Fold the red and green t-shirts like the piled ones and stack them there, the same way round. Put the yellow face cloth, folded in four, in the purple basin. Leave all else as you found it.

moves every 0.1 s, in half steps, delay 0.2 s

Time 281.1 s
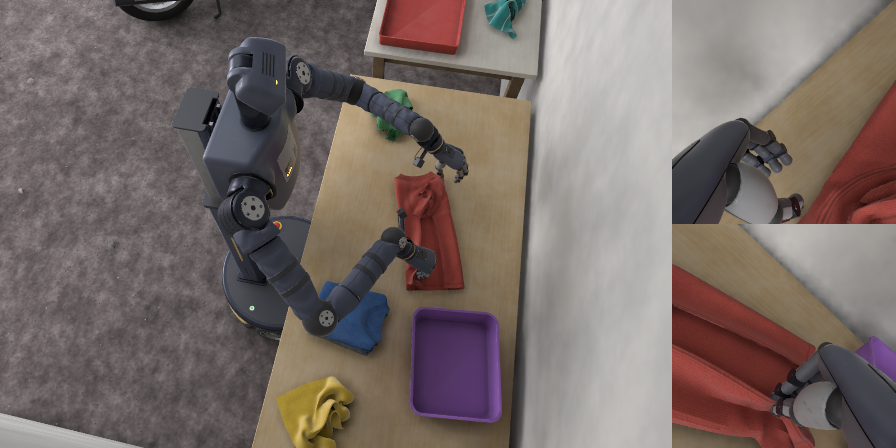C563 R559889410495600501599505487000t513543625i522551626m503551626r488547622l473549609e484832351 L587875483508600497406509533033t515477624i521429626m504430625r488429622l473427609e509848552

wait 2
R503500499499496502500
R505500499500492504500
R510502499500486507500
R512502500501482510500
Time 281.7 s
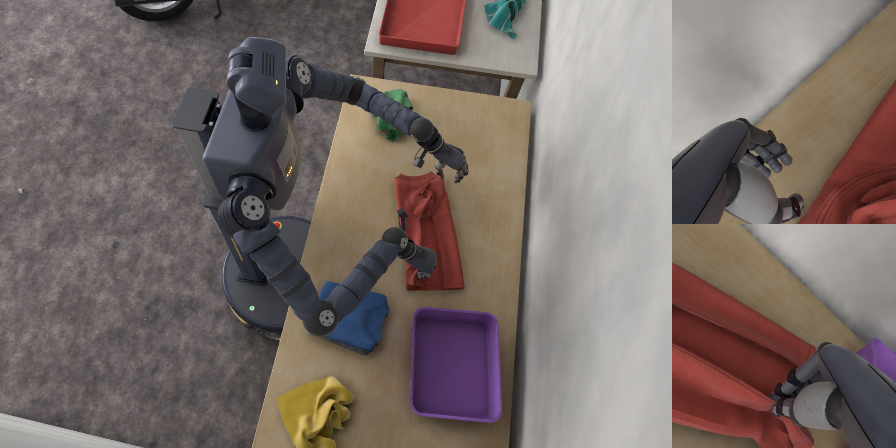C563 R559889410494600501599506488000t513543625i522551626m503551626r488547622l473549609e484832351 L586875483508600497406509533033t515477624i521429626m504430625r488429622l473427609e509848552

R512504500500480512500e517482503
R514504499499478513500e522480506
R516506500500478516500e523484511
R515506502500480516500e523488516
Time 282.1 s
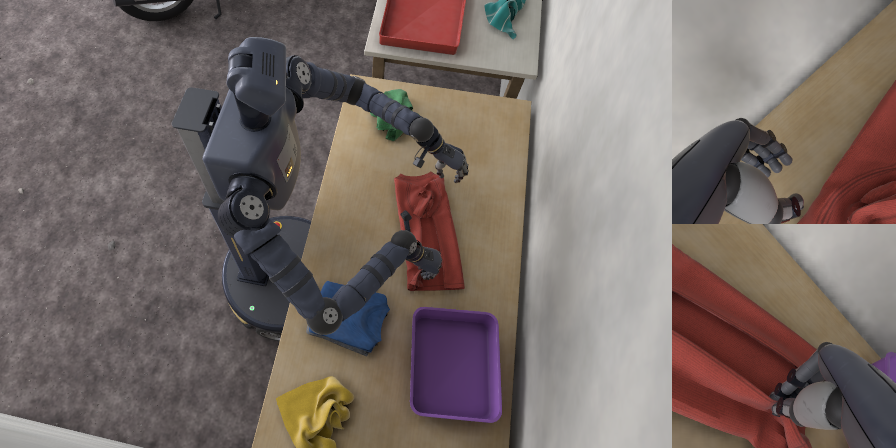C563 R561890410486599499599514502000t513543625i522551626m503551626r488547622l473549609e487829352 L587875483508600497406509533033t515477624i521429626m504430625r488429622l473427609e509848552

R513508501498480515500
R511510502497480517500
R509512501497482517500
R510510503496486514500
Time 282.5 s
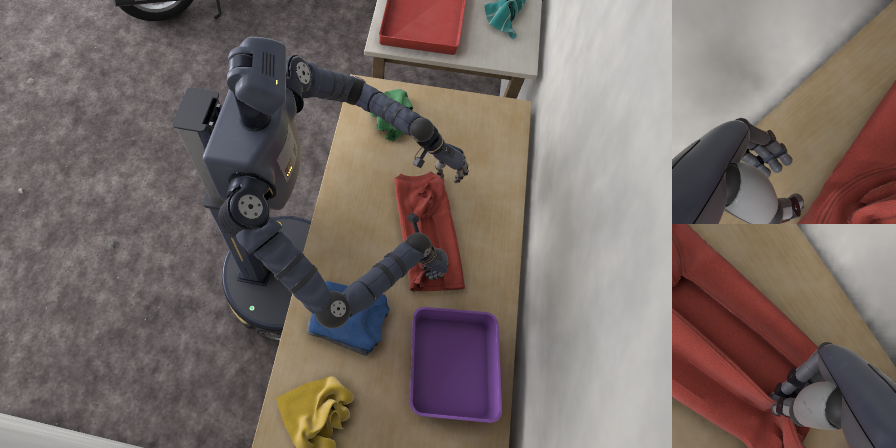C563 R564891410474596495595526517000t513543625i522551626m503551626r488547622l473549609e492826355 L587875483508600497406509533033t515477624i521429626m504430625r488429622l473427609e509848552

R506508501496490511500
R504504500498492508500
R503502499498496503500
R501500498
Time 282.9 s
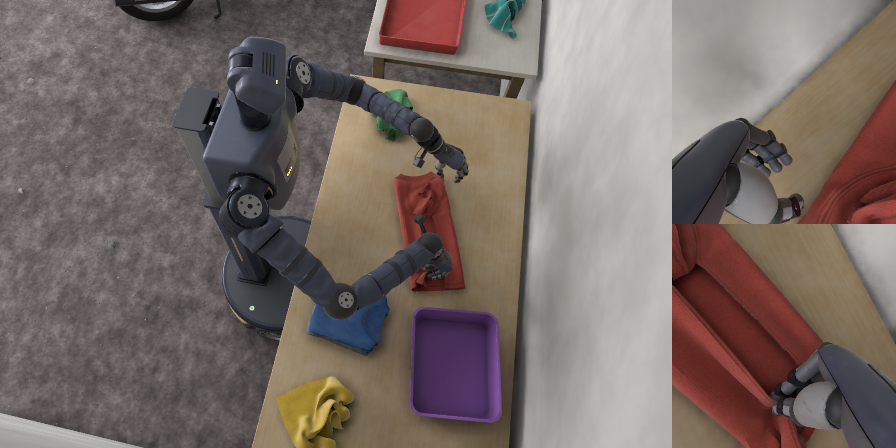C563 R565893410465593490589536526000t513543625i522551626m503551626r488547622l473549609e497825360 L587875483508600497406509533033t515477624i521429626m504430625r488429622l473427609e509848552

hold
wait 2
R500498500502500497500t506535483i497480491m502490494r500502500l499502500
R497498501502500492500t504516493i499497498m501499497r499508501l498508501
R498498499502500492500t502493499i499509500m501511500r500515501l499514501
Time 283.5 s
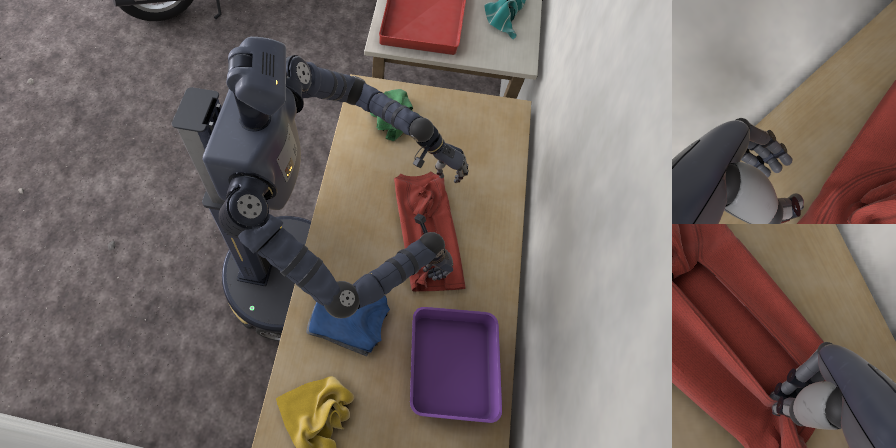C563 R565893410464593489589537526000t513543625i522551626m503551626r488547622l473549609e498825361 L587875483508600497406509533033t515477624i521429626m504430625r488429622l473427609e509848552

R498496499502500492500t502485499i499513500m501514500r500518501l500515500
R497496501503500490500t503483499i499515499m501513499r501511500
R497498501503500490500i500511499m501506500r500505499l501507499
R498498499502500492500t500496500i500503499
